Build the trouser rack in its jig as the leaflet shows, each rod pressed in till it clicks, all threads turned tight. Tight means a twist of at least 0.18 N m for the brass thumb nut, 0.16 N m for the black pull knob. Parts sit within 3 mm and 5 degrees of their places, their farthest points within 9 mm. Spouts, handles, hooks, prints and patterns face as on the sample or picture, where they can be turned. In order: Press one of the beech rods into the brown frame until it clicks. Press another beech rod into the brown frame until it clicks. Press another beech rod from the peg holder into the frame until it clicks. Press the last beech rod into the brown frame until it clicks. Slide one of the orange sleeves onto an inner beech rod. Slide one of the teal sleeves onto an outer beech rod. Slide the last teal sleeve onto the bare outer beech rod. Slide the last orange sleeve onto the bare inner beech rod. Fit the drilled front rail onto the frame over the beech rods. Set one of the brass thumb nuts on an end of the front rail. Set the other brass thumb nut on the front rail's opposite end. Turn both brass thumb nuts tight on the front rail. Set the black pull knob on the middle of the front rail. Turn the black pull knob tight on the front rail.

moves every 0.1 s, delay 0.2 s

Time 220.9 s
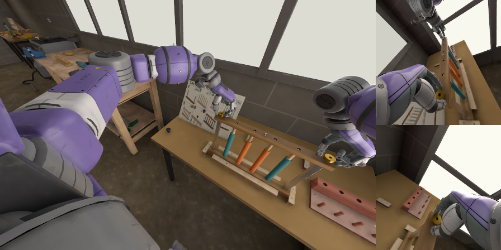C544 R612589305500600500579500439032t515523625i524570626m507569625r490540566e599528248 L536589362500600500402500522027t516474624i524433625m507432624r490458557e448534336 E537544

R501500500500474500500 L499501501500474500500i500499500m500499500r500501503
R501500499500466500500e513487477 L499499500500466500500t499501500r500501504
R500501499500463500500 L500501499500463500500i500498500m500498500r500501505
R500500500500460500500 L501500499500460500500r500500504
R500500500500459501500 L501500500500458500500t500501500m500499501r500500503e501495500
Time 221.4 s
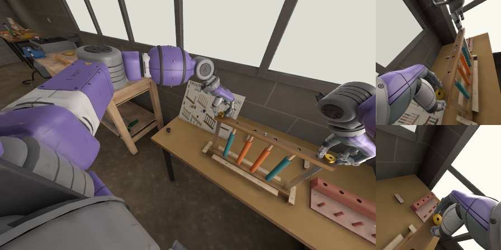C544 R613589306500600500596500473032t515523625i524570626m507570625r490540566e603523243 L535589362499600500401499483029t515475624i524432625m507431624r490460561e444531335 E537544

R500500499500458501500 L501500500500457500500r500500502
R501500499500454500500 L501499501500453500500
R501500500501448500500 L501499501501447500500r500500501
R501500500501447501500 L501499501501446500500e537498504
R501500499500448501500 L501500500501448500500
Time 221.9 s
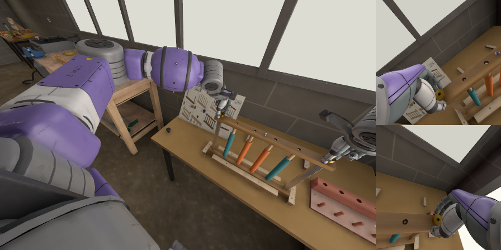C544 R613589306500600499582500558032t515523625i524570626m507570625r490540566e612522220 L536589362500600499450499413031t515476624i524430625m507430625r490460566e449528336 E537544

R500500499500452501500 L500500501500452500500
R500500500500457501500e502502485 L500501500500456501500e541501499
R501500501501460501500 L500501500500459501500
R502499501501463500500t500506500i500495500m500495500 L500500500500462501500t500496500i500503500m500505500
R502500500501467500500t501506499i500497499m500498499r500500499 L500500500500467500500
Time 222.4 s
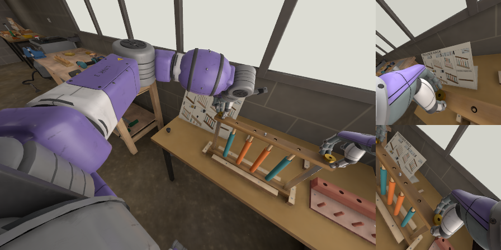C544 R612589305500600499519501598032t515523625i524570626m507570625r490540566e614523209 L536589362500600500523500403031t515476624i524430625m507430625r490460566e465528336 E537544

R501500500500478500500t500502500i500498500m500499500r500499500 L500500500500479500500t500496500i500503500
R499501501500500500500t500504499i500498499m500498499 L500501500500501500500t500498499i500499500m500501499e500497499
R499500501500521500500t500510498i499494499m500494499r500500498 L500501500500521500500t501492498i499501499m500503498r500500498
R498499500500532500500t501516495i499491498m499492497r500500497 L499500500500532500500t502488497i499504499m499504498r500500497
R498500500500535500500t502517495m499492497r500500497 L499500500500536501500t501491498i500503500r500500497
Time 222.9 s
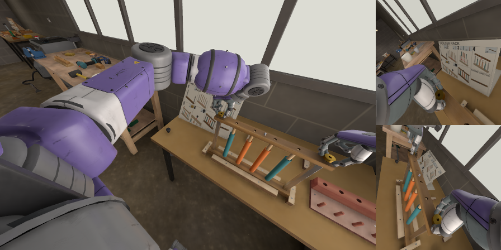C544 R613590305500600499490501599024t515528624i524566625m507567625r490540566e614527210 L536589362500600500551500414025t514474624i524433625m507435625r490460566e475530335 E537544

R499500500500539500500t502514496m500493498r500500497 L499499501500539500500t500490498i500503500m500504499r500500497
R499500501500544500500t503511497i499494498m500494498r500500497 L499500502499544500500t499488497i500504499m500505499r500500497e460496502
R499499501500549500500t503509498i499495499m500495499r500500497 L499500501499549500500t500486496i499505499m500505498r500500497
R499499501500554500500t502508498i499496499m500496499r500500497e493496536 L499500501500554500500t500485496m500505498r500499497
R499499501499556499500t502506498i499497499r500501497 L499500501500556499500t500483495i499507498m500507497r500499497
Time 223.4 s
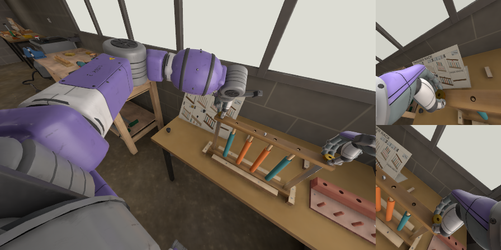C544 R613590305499600500556501583021t514530624i524565625m506566625r490540561e613522212 L536589362499600500484499401021t516472624i523435625m506436624r490460561e459528336 E537544

R499499501499551499500t501505499i499497499m500497499 L499500501500551499500t499484495r500499497e472496495
R499500501499546499500t501504499i500498499r500501499 L499500501499546499500m500508498r500499498
R499499501499541500500t501505499i500497499r500502500 L500500501499541499500
R499500500499540500500t502506498e484503534 L500500501500540499500
R499499500499541500500t502508498i499496499m500496498r500501499 L499500501500540499500t499485496r500499499
